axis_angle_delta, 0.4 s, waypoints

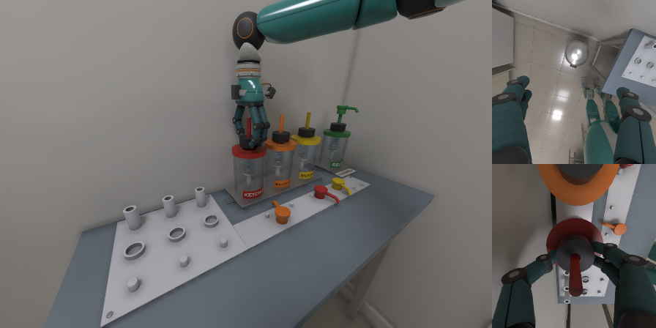R 481 -377 177, -1 1 -100, -99 15 1, 45, tips 0 -30 145, 12 32 146, -12 31 146. L 490 290 369, 0 0 -100, 0 -100 0, 126, tips 0 75 145, 12 -74 147, -12 -74 147. Base. Head -45 24. Camera 174 -65 296, 65 -64 -41, -70 -71 0

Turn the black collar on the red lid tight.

right position: -0.1 -0.4 0.1; rotation: -0.01 0.01 -1.00 52.6; gripper: 3.0; thumb: 0.0 3.7 -1.6; index: 0.0 -3.3 -1.1; middle: 0.0 -3.2 -1.2
left position: 0.0 0.0 0.0
base: 0.0 0.0 0.0
head: 0.1 0.0
